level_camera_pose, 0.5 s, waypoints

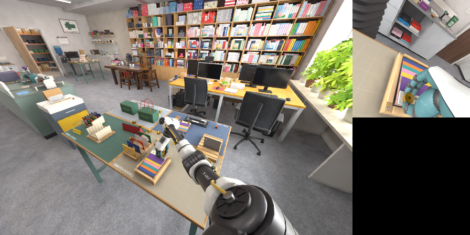R -85 634 524, 0 100 0, -70 0 -72, 16, tips 15 30 124, 24 60 125, 6 62 125, -10 40 64, -22 39 57. Base. Head -46 32. Camera 712, 0 54 84, 100 0 0
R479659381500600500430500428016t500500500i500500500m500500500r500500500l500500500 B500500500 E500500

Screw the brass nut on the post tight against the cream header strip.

R479659381501600500406501466001t501511497i499493498m500494498r500500495l501501496 E501500
